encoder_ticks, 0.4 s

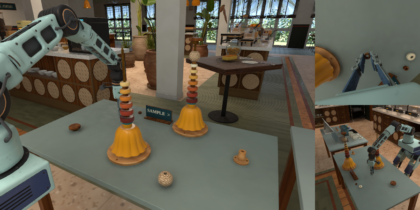R joints -20 62 -13 67 15 53 -129, 646 138 65, 1 0 -100, 72 69 1, 20. Torso joints 332. Base. Camera -106 -493 524, 81 44 -38, 48 -88 0
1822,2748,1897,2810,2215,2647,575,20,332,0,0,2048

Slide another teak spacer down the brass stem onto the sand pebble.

1817,2600,1868,2869,2201,2742,589,11,332,0,0,2048
